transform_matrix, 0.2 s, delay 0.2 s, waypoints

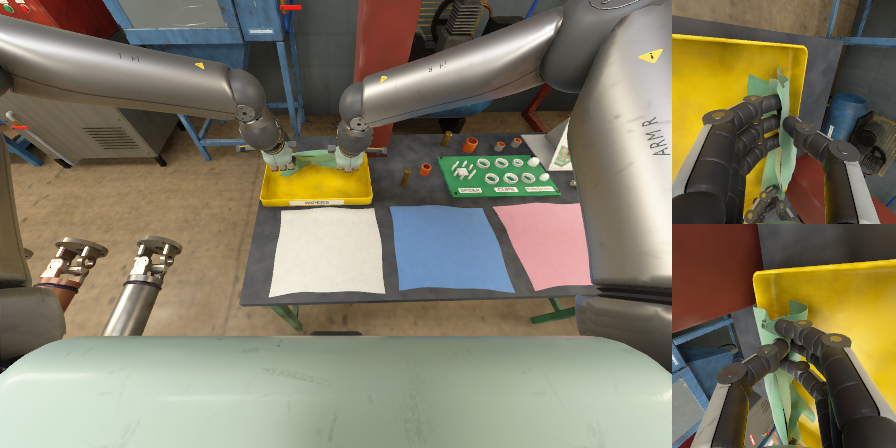R 674 -33 52, 60 2 -80, -80 -2 -60, 0, tips 0 -4 145, 23 0 145, 0 13 148, -23 0 146. L 659 153 74, 60 2 -80, 80 2 60, 0, tips 0 8 143, 23 -11 145, 0 -10 146, -23 -6 145. Base. Head 0 57. Camera 125 1 533, 54 0 -84, 0 -100 0
right matrix: 0.025 -0.798 0.603 0.674 -1.000 -0.016 0.021 -0.033 -0.007 -0.603 -0.798 0.052; gripper: 0.000; thumb: 0.000 -0.004 0.145; index: 0.023 0.000 0.145; middle: 0.000 0.013 0.148; ring: -0.023 0.000 0.146
left matrix: -0.031 0.798 0.601 0.659 1.000 0.024 0.020 0.153 0.001 0.602 -0.799 0.074; gripper: 0.000; thumb: 0.000 0.008 0.143; index: 0.023 -0.011 0.145; middle: 0.000 -0.010 0.146; ring: -0.023 -0.006 0.145
base: 0.000 0.000 0.000
head: 0.000 1.000

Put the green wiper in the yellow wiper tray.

right matrix: 0.025 -0.814 0.581 0.667 -1.000 -0.016 0.021 -0.033 -0.007 -0.581 -0.814 0.047; thumb: 0.000 0.005 0.141; middle: 0.000 0.005 0.145; ring: -0.023 -0.003 0.145
left matrix: -0.031 0.809 0.587 0.650 1.000 0.024 0.019 0.153 0.001 0.587 -0.810 0.068; gripper: 0.001; thumb: 0.000 0.003 0.141; index: 0.023 -0.012 0.146; middle: 0.000 -0.007 0.145; ring: -0.023 -0.005 0.145
head: 0.001 1.000
